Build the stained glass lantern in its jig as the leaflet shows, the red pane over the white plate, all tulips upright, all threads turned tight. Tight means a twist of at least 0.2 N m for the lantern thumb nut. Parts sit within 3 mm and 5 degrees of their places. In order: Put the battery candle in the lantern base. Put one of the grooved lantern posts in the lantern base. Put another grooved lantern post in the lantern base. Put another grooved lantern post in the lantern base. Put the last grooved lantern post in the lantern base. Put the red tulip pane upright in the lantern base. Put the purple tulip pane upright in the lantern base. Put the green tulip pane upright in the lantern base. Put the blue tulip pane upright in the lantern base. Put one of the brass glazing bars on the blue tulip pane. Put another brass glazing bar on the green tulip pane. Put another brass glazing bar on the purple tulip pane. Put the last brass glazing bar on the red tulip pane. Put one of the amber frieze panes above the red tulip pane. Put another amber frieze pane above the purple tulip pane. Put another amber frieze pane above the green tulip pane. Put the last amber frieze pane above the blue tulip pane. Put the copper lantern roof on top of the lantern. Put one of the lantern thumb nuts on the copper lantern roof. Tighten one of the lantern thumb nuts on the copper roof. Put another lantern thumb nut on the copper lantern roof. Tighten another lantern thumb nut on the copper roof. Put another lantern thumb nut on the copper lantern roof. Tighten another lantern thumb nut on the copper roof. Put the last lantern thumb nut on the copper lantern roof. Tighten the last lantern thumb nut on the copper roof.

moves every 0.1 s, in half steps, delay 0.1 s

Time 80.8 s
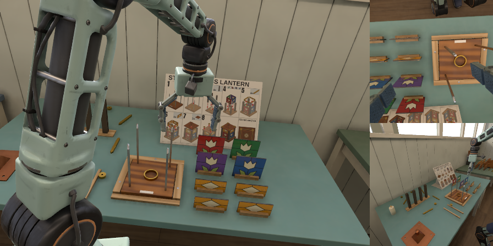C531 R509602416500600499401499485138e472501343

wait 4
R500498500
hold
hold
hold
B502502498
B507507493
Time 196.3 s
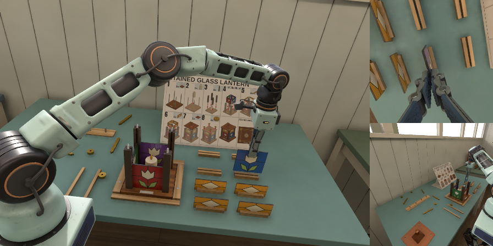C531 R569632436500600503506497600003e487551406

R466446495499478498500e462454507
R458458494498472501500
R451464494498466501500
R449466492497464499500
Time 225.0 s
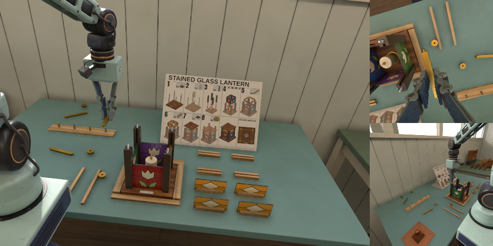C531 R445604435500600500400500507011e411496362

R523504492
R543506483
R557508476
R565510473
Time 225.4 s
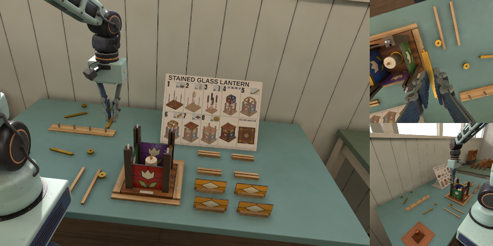C531 R450605433500600501400500507011e411496363

R565512473
R554516477
R537518485
R523522492
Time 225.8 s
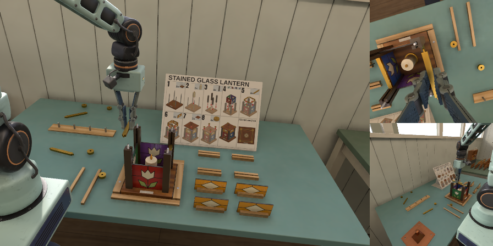C531 R463608427499600501400499507011e412496369

R508524497
R500520500
R500512500
R500506500
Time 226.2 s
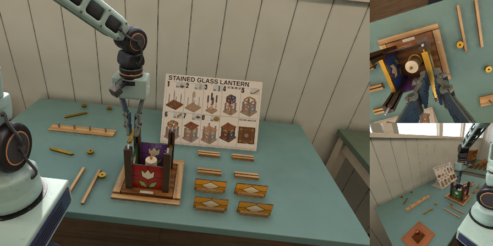C531 R466612426500600501400499507011e413497373

hold
hold
hold
R498500501
R498502501
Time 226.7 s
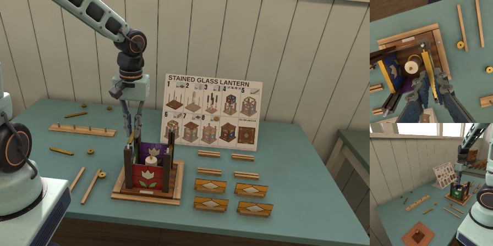C531 R466613426500600501400500507011e413497374

R500504500
R500506500
R500506500
hold
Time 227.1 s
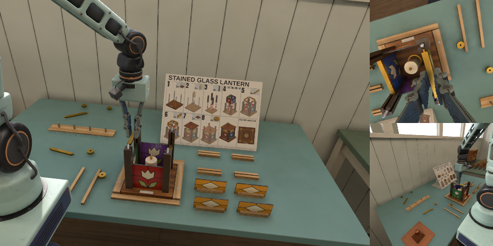C531 R466614426500600501400500507011e413497374

R500502500
hold
hold
hold
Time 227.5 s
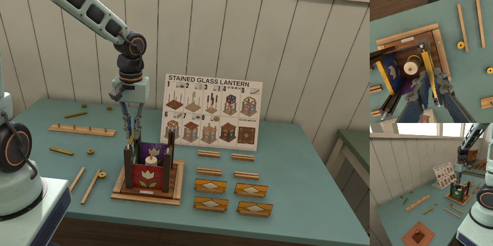C531 R466615426500600501400500507011e413497375

R500506500
R500518500
R500534500
R500544500
R500546500
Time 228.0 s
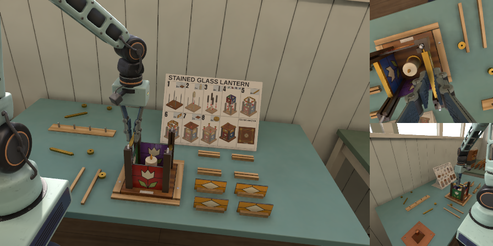C531 R466619426499600501400499507011e413497378

R500538500
R500530500
R502518499
R500510500
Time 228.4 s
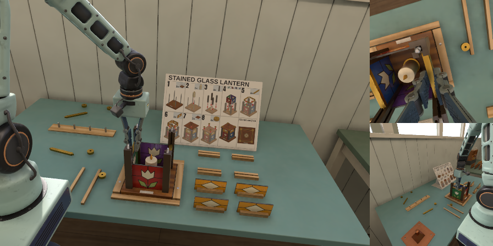C531 R466628426499600500400499507011e415499385

R500504500
R500502500
hold
hold
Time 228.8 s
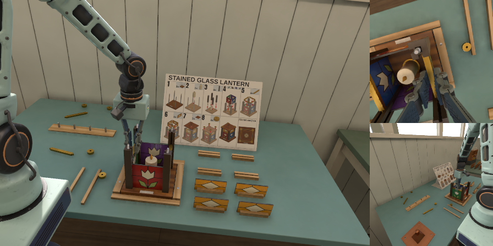C531 R466629426500600501400499507011e415499387

R500502500500500500517
hold
R500500500
hold
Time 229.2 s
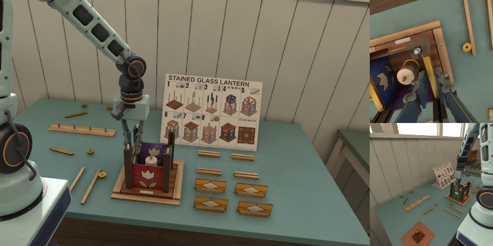C531 R466630426499600500400499507021e415499387

hold
hold
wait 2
R500492500
R500480500
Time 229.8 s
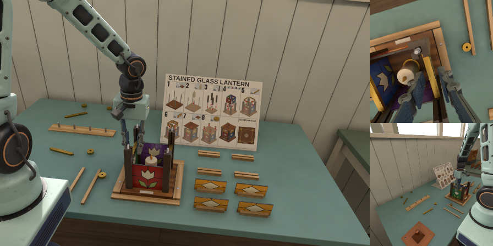C531 R466629426499600500400499507028e415499387

R497464503
R493448509500502500500
R485436518500506500500
R474430528500508500514
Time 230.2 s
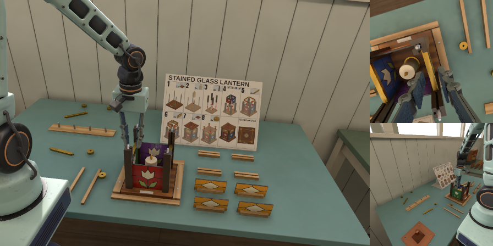C531 R465622427500600501400500507028e413498380

R462432543500510500500
R450444557501514502500
R442468566499518503500
R438488572499518503500
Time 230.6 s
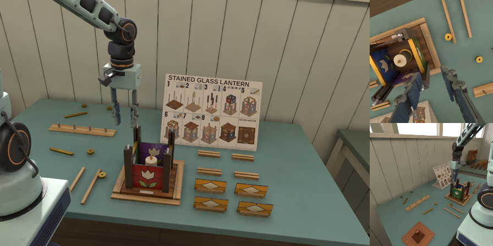C531 R457607436500600501401500516042e411496372

R433510576500520500500
R434526578500520500500
R432534578501520502500e473516569
R434538578501520502500
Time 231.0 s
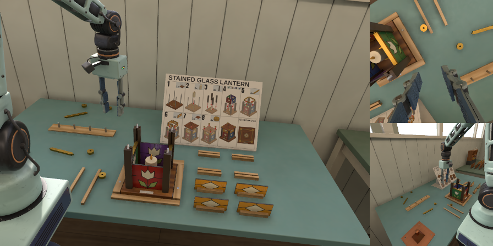C531 R444608452501600500405501530042e409498382

R435540575503518501500
R435540575503520501500
R434540578503520501500
R436538577502518499500
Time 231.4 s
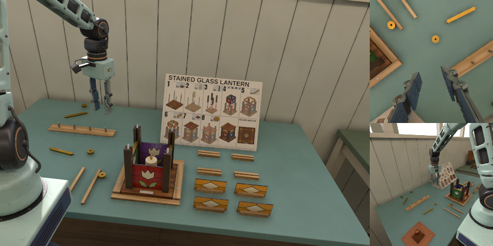C531 R429617469500600500410500544042e402503398

R434540578502518499500
R435540575503520501500
R435540575503520501500
R437538575503518501500
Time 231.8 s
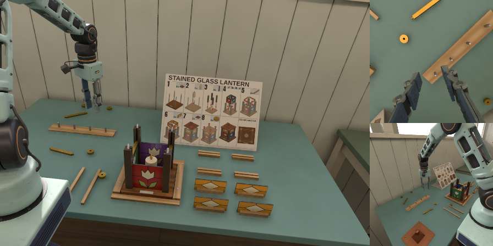C531 R414626486500600499418501557042e394512412

R435538575503518501500
R435538575502520499500
R434540578503520501500
R436540577503520501500
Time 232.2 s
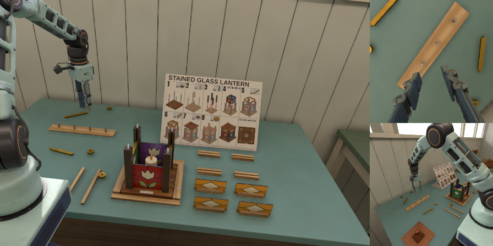C531 R400634502501600499427501569042e386524425

R438540577503520501500
R439538574503518501500
R446532563503516501500
R457526553503512501500
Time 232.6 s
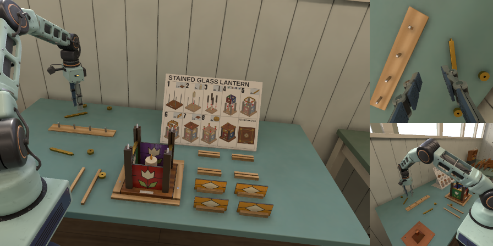C531 R386643519500600499439501579042e381542437

R473516537503508501500
R484510522503506501500
R493504511
hold
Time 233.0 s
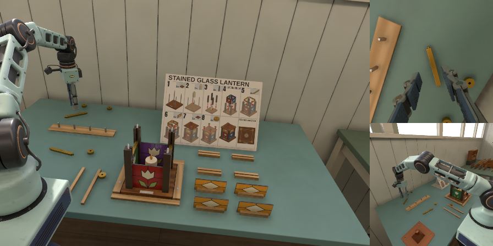C531 R378648527500600500445500583042e380553443

R501500502500500500500
hold
hold
R502508499
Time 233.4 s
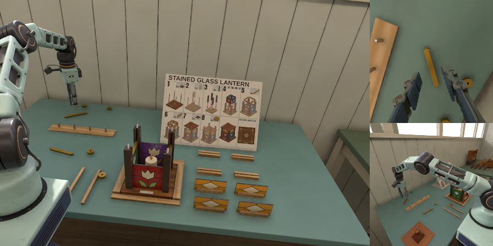C531 R378648528500600500445500583042e380554443

R501516502
R501530502
R501536502
R501540502
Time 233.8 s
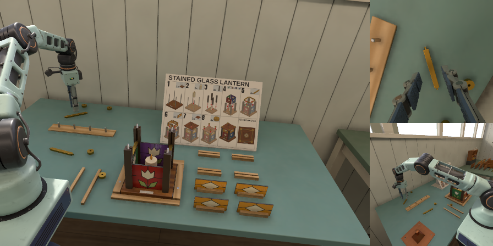C531 R378651528500600500445500583042e380556444

R501536502
R500524500
R500514500
R500506500
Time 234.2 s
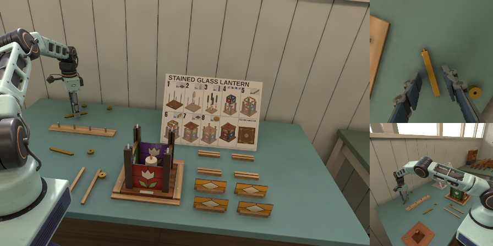C531 R378659528500600500445500583042e380560445

hold
hold
R500500500500500500460
R500500500500500500460
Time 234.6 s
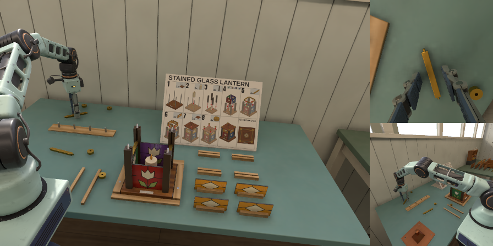C531 R378660528500600500445500583042e380560445

R500500500500500500460
hold
hold
hold
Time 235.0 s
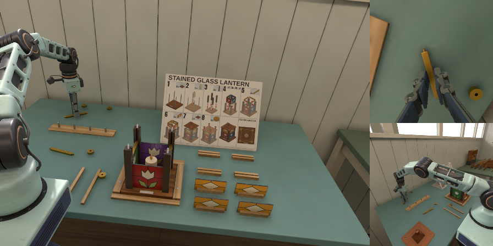C531 R378660528500600500445500583012e380560445

hold
hold
R500492500
R504482499
R516468490500502500500e494474489
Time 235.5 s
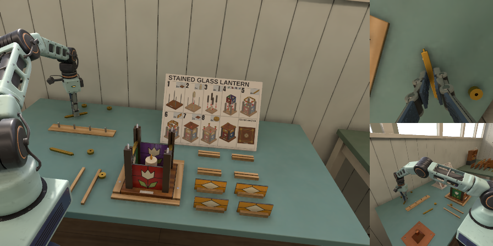C531 R378659528500600500445500583011e380560445

R530462481500504500500e496458482
R547454471500508500500
R565450461499512498500
R579454452498514501500
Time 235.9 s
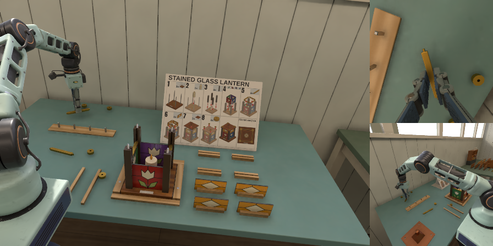C531 R385651525500600501448500585011e380551442

R585458447498514501500
R589460446497516499500
R589460446499516498500
R589460446497516499500
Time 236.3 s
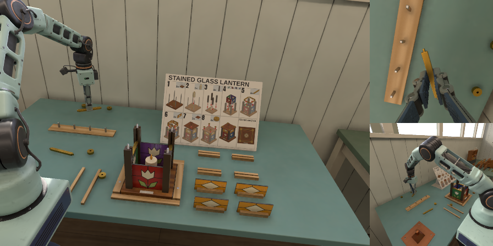C531 R403642513500600501458499591011e386535435

R589460444497516499500
R589460446497516499500
R589460446498514501500
R591460445498514501500
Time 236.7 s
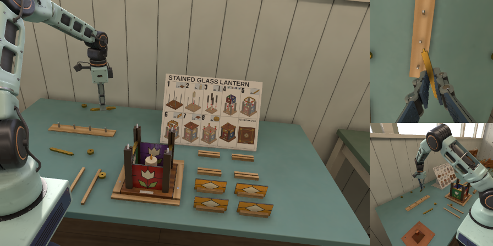C531 R422633501500600500469500595011e393525427

R589460444499516498500
R587460447499516498500
R589458446497516499500e526478478
R587462447498516501500e525484481
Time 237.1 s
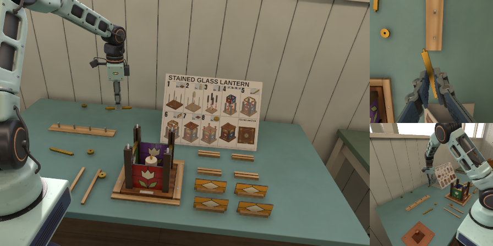C531 R442624489500600500480500598011e400517421

R589462446499516498500
R591458445499516498500
R587460445498514501500
R589460446498514501500
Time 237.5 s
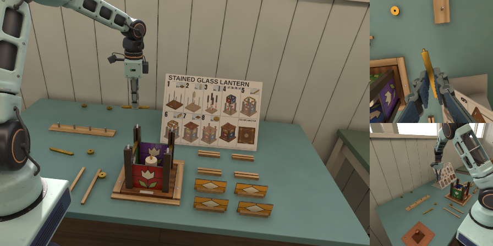C531 R462615478500600500492500600011e407513416

R584462448500514500500
R574466456499514498500
R561472462499512498500
R542482475499506498500
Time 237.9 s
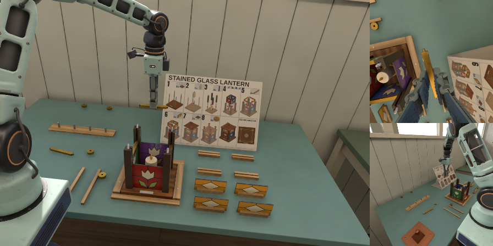C531 R480607466500600500503500600011e414512413

R526488485499504498500
R510494492
hold
R500500500
